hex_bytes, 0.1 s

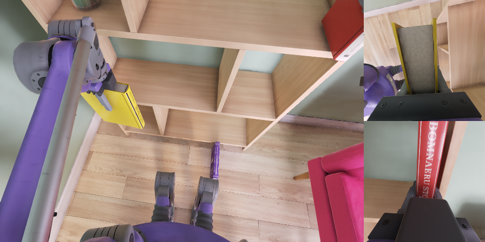R 413 226 393, 14 4 99, 99 0 -14, 32. L -225 481 301, -7 100 1, 22 0 97, 32. Head 8 64. Camera 1269, 0 90 44, 100 0 0

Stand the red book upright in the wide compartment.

7EC80F7F4800800800FFF800800800800800800FFF800800
